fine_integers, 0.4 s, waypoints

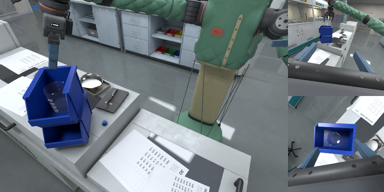R 954 -362 416, 32 -21 -92, -56 -83 -1, 103. L 588 220 418, 38 -92 -11, -92 -37 -13, 110. Camera 1183 104 648, -62 -40 -67, -52 85 -2
95394,-36159,41629,28514,-8715,5657,10302,58800,21966,41841,15429,-11809,15097,11000

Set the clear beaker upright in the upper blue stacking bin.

87361,-35141,42856,29040,-6786,6300,10802,58590,21793,41896,15435,-11823,15111,11000
